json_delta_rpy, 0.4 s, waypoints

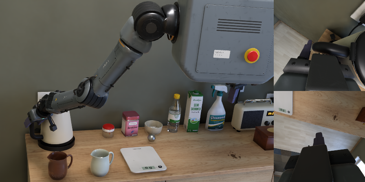R 372 -212 1145, 13 9 -99, 58 -81 0, 0. L 522 664 936, 56 42 -71, 58 -82 -3, 52. Camera -1203 459 1761, 93 -15 -35, -12 -99 8

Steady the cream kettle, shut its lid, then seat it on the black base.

{"right": {"position": {"x": -0.7, "y": 0.0, "z": -0.1}}, "left": {"position": {"x": -43.6, "y": -31.3, "z": 52.8}, "rotation": {"roll": 0.0, "pitch": 0.1, "yaw": 0.0}}}
